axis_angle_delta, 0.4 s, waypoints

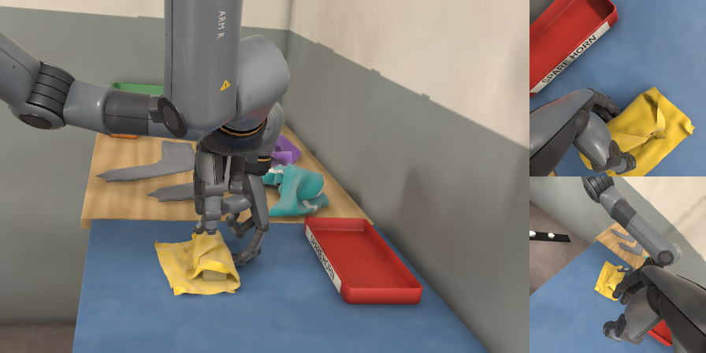R 446 -16 192, 0 1 -100, 25 97 1, 40, tips 17 18 124, 26 75 124, 6 75 124, -13 40 67. L 548 212 41, -66 14 -74, -72 16 68, 66, tips 17 -5 123, 27 -87 124, 6 -89 124, -13 -40 66. Camera 183 -753 494, 39 87 -30, 92 -38 10

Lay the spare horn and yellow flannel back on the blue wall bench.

right position: 0.1 0.0 0.0; gripper: 4.0; thumb: 0.0 0.0 0.0; index: 0.0 0.0 0.0; middle: 0.0 0.0 0.0; ring: 0.0 0.0 0.0
left position: 1.4 -0.3 0.4; rotation: -0.16 -0.99 0.00 2.5; gripper: 7.0; thumb: 0.0 0.0 0.0; index: 0.1 -0.3 0.0; middle: 0.0 -0.3 0.0; ring: 0.0 0.0 0.0
